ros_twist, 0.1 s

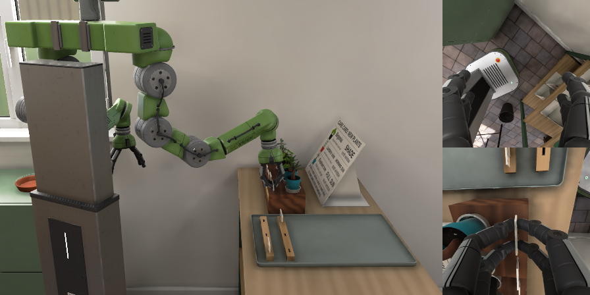R 436 -480 115, 5 -11 -99, -42 90 -12, 0, tips 19 -7 146, 18 7 146, -18 7 146, -18 -6 146. L 340 150 117, 0 0 -100, 87 -49 0, 126, tips 18 74 147, 18 -74 147, -18 -74 147, -18 74 147. Base. Camera -1125 -1023 797, 85 42 -31, 44 -90 -1

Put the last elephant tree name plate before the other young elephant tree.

right_twist: {linear: {x: -0.006, y: 0.010, z: -0.007}, angular: {x: 0.00, y: 0.00, z: 0.00}}
right_gripper: {position: 0.000}
right_thumb: {thumb_x: 0.000, thumb_y: -0.096, thumb_z: 0.060}
right_index: {index_x: 0.000, index_y: 0.149, index_z: 0.095}
right_middle: {middle_x: 0.000, middle_y: 0.160, middle_z: 0.099}
right_ring: {ring_x: 0.000, ring_y: -0.150, ring_z: 0.098}
left_twist: {linear: {x: 0.000, y: 0.000, z: 0.000}, angular: {x: 0.00, y: 0.00, z: 0.00}}
left_gripper: {position: 0.126}
left_thumb: {thumb_x: 0.000, thumb_y: 0.000, thumb_z: 0.000}
left_index: {index_x: 0.000, index_y: 0.000, index_z: 0.000}
left_middle: {middle_x: 0.000, middle_y: 0.000, middle_z: 0.000}
left_ring: {ring_x: 0.000, ring_y: 0.000, ring_z: 0.000}
cmd_vel: {linear: {x: 0.000, y: 0.000}, angular: {z: 0.00}}
